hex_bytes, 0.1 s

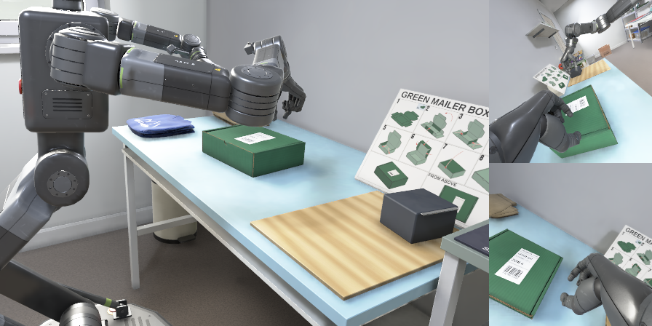R 113 301 1233, -15 97 19, 79 0 61, 14, tips 15 26 124, 15 68 125, 6 43 74, -10 40 66, -21 39 60. L -101 304 1510, 15 93 -35, -71 35 62, 18, tips 15 -23 125, 15 -70 125, 6 -43 74, -10 -40 66, -22 -39 60. Base. Camera 1253, 1 34 94, 100 -4 0

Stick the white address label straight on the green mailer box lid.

done
